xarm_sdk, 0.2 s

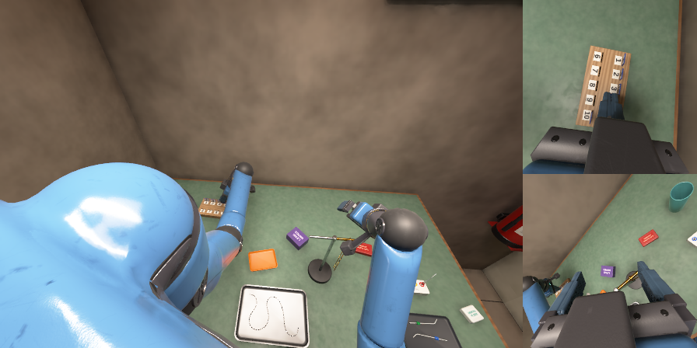R 535 92 340, 53 36 -77, 11 -93 -36, 94. L 446 624 79, -27 42 -87, 83 55 0, 1. Base. Camera 92 56 846, 54 49 -68, 67 -74 0
right.set_servo_cartesian([535.2, 91.9, 340.2, -155.0, -32.1, -7.3])
right.set_gripper_position(850)
left.set_servo_cartesian([446.4, 624.2, 78.6, 179.9, -30.0, 123.6])
left.set_gripper_position(9)
base.move(0.0, 0.0, 0.0)

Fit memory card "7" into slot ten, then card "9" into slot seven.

right.set_servo_cartesian([535.1, 92.3, 340.6, -155.1, -32.2, -7.3])
left.set_servo_cartesian([410.5, 645.6, 75.7, 179.9, -30.1, 123.6])
left.set_gripper_position(0)
